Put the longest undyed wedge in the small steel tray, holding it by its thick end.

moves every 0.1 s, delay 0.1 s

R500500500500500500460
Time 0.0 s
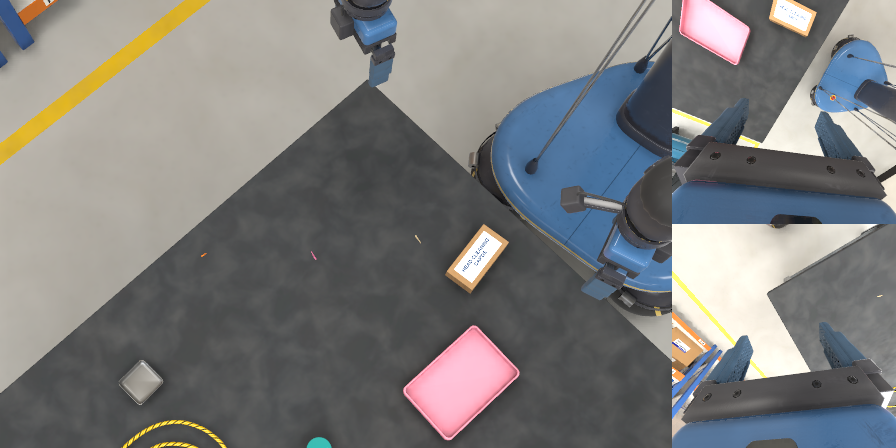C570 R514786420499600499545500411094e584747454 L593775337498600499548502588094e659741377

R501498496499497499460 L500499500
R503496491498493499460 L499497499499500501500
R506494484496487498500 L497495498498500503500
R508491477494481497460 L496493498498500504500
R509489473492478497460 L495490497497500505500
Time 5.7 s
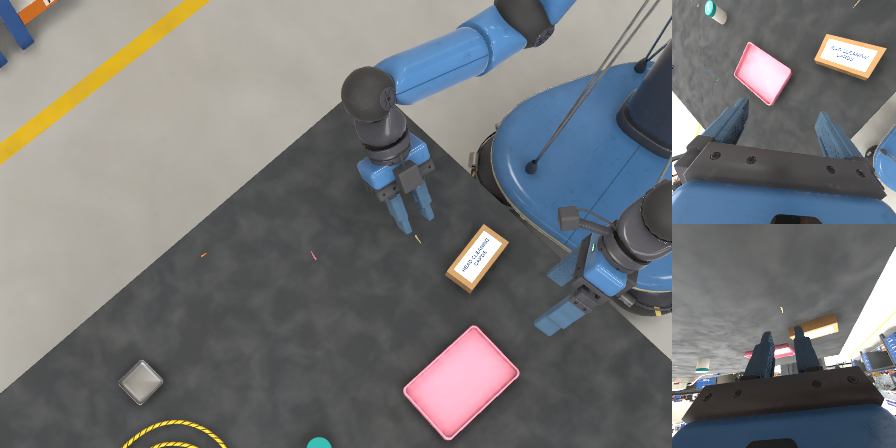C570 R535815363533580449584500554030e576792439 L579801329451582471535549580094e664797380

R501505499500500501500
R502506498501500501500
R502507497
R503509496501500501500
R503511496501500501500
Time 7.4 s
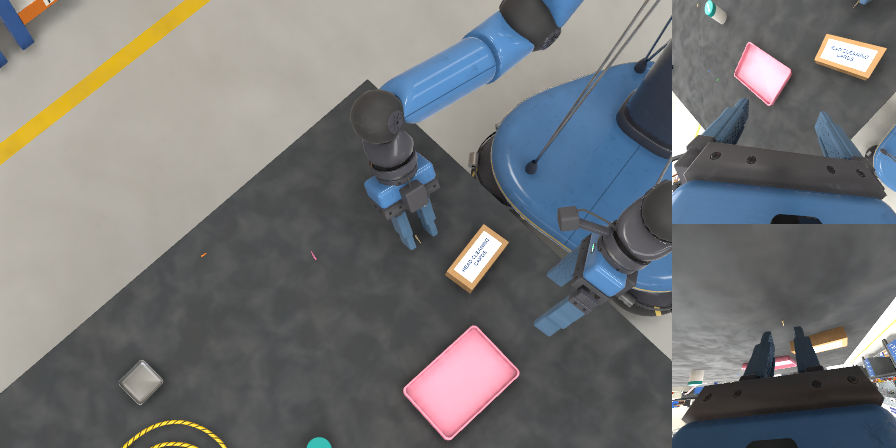C570 R537824360531582452584500554030e579793438 L578801329451582471535549580094e664797380

R501503500
R501504500
R501504500
R501503500
R501503500
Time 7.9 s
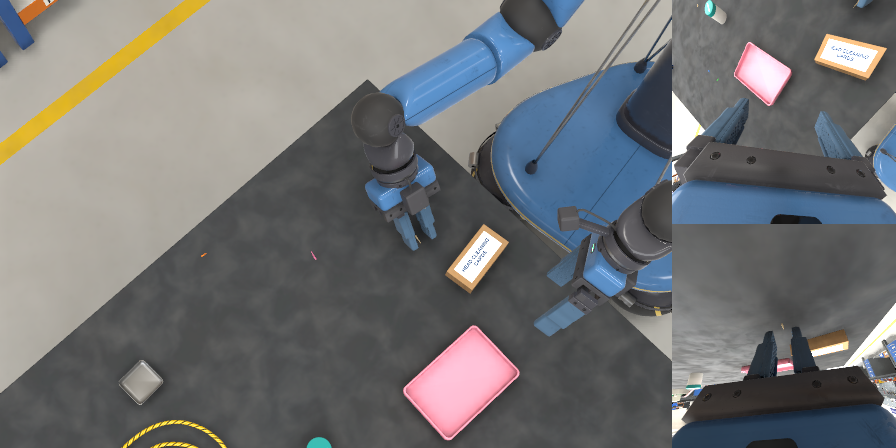C570 R537826360531582452584500554024e579793438 L578801329451582471535549580094e664797380

R501503500
R500503500
R500503500
R500502500
R500503500
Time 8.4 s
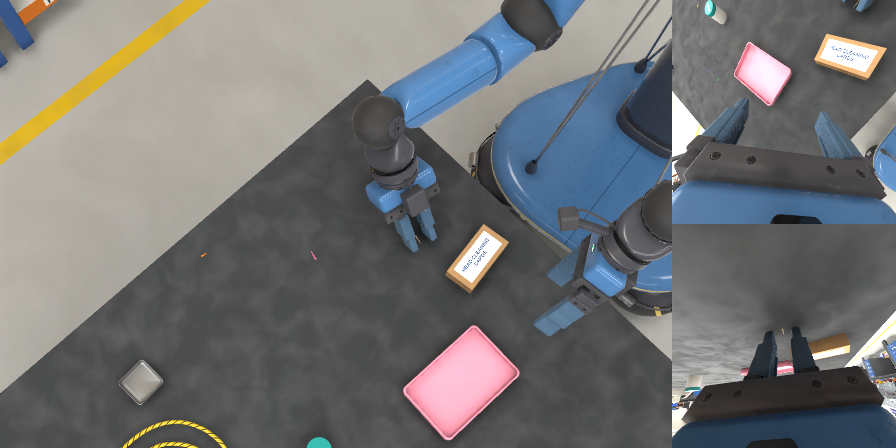C570 R537827360531582452584500554023e579793438 L579801329451582471535549580094e664797380

R500504500
R500500500
hold
hold
hold
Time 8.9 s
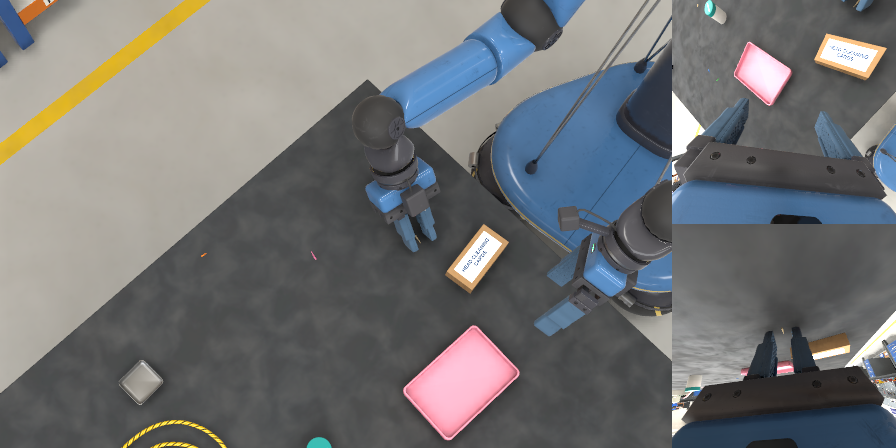C570 R537827360531582452584500554023e579793438 L578801329451582471535549580094e664797380

hold
hold
R500500500500500500482
R500501500
hold
hold
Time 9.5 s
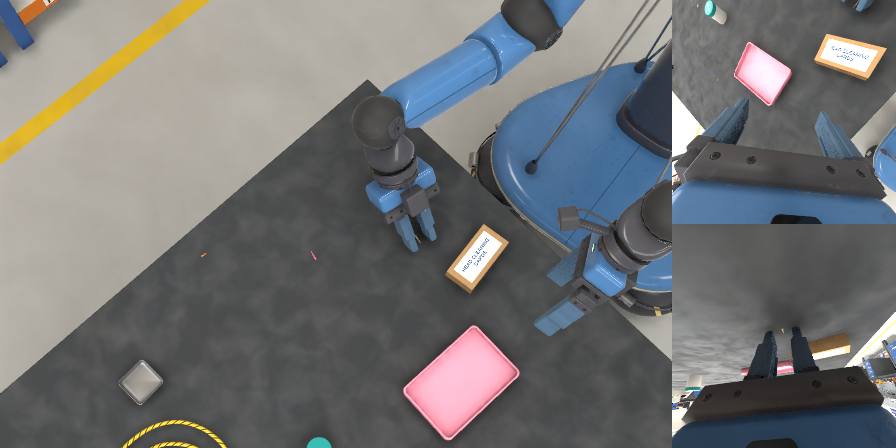C570 R537827360531582452584500554015e579793438 L579801329451582471535549580094e664797380

hold
R501501500
hold
hold
hold
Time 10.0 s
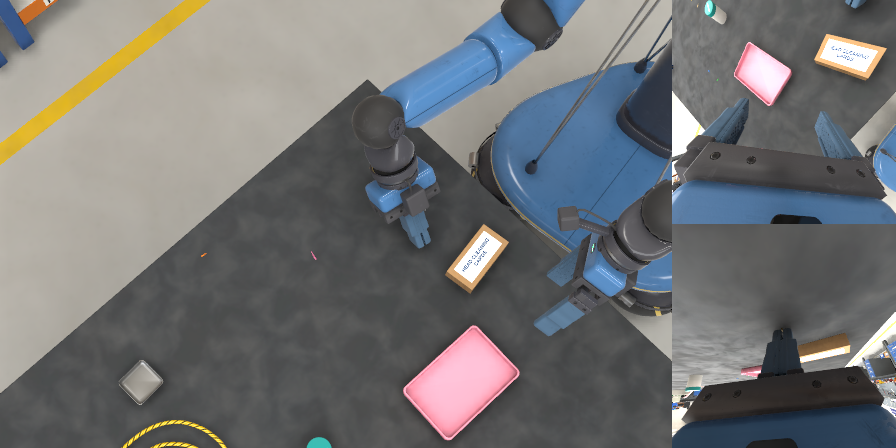C570 R537827360531582452584500554002e579794438 L579801329451582471535549580094e664797380

hold
R501497500
R501491500
R500483500
R500478500
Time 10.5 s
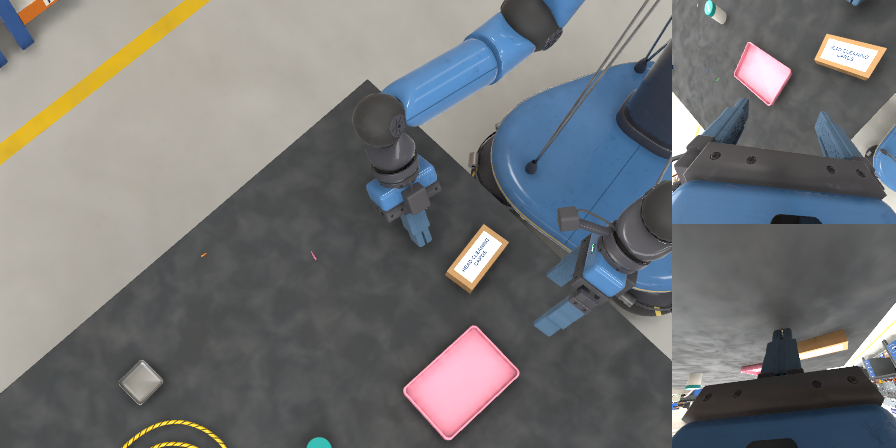C570 R538823360531582452584500554002e579793438 L578801329451582471535549580094e664797380

R500477500
R500477500
R500482500
R500488500
R500493500
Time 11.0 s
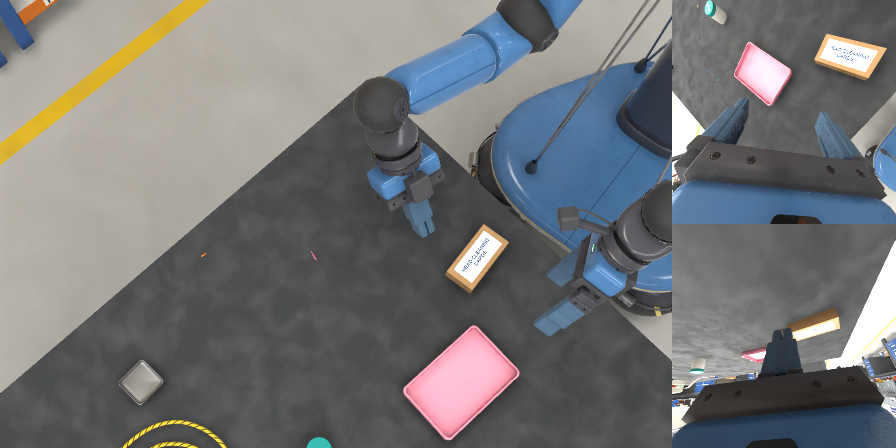C570 R537813360531582452584500554002e577792436 L578801329451582471535549580094e664797380

hold
hold
hold
R500500500 B502500500
B507499502
B514497504
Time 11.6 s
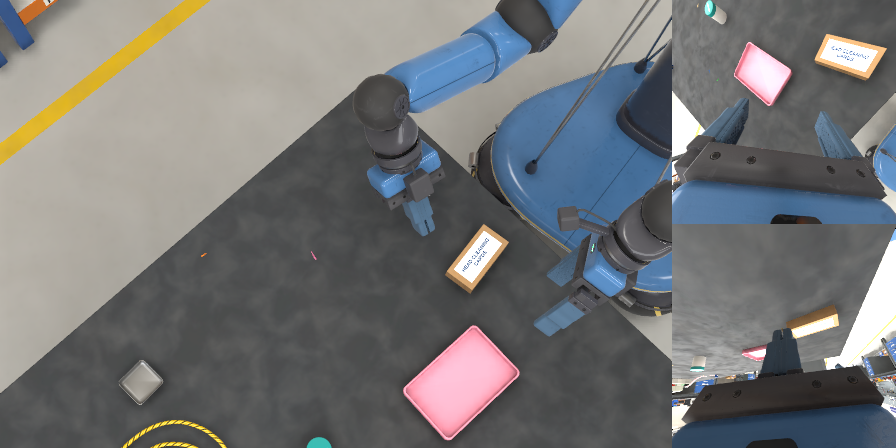C570 R537812360531582452584500554002e577791436 L578801328451582471535549580094e664797380

B520496505
B525495506
B529495508
B530495508
B529495508
